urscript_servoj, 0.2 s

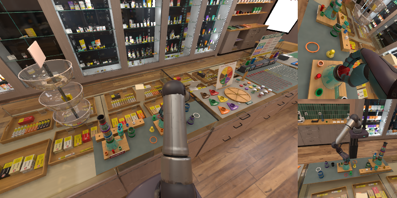R joints 27 61 -24 73 -118 -74 47, 531 -253 134, 1 3 -100, 50 86 3, 23, tips 15 28 125, 24 66 126, 7 66 125, -10 40 62, -21 40 57. Torso joints 932. Base. Camera 20 118 866, 68 -31 -67, -41 -91 0
servoj([0.4682, 1.0639, -0.4126, 1.2797, -2.0549, -1.2994, 0.8181])
rq_move(194)
set_thumb([0.015, 0.028, 0.125])
set_index([0.024, 0.066, 0.126])
set_middle([0.007, 0.066, 0.125])
set_ring([-0.010, 0.040, 0.062])
set_little([-0.021, 0.040, 0.057])
set_torso([0.932])
set_base([0.000, 0.000, 0.0000])

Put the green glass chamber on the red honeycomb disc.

servoj([0.4633, 1.0372, -0.4205, 1.2886, -2.0631, -1.3136, 0.8301])
set_thumb([0.015, 0.027, 0.125])
set_index([0.024, 0.065, 0.126])
set_ring([-0.010, 0.040, 0.064])
set_little([-0.022, 0.039, 0.059])
